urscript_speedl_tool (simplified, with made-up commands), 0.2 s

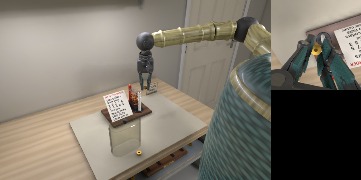R 44 442 843, 0 100 0, -100 0 4, 17. Base. Camera 648, -1 49 87, 100 2 0

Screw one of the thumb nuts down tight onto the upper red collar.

speedl(in_tool([-0.153, 0.134, -0.010, -0.04, 0.00, -1.62]), a=5)
rq_move(224)
set_base([0.000, 0.000, 0.00])
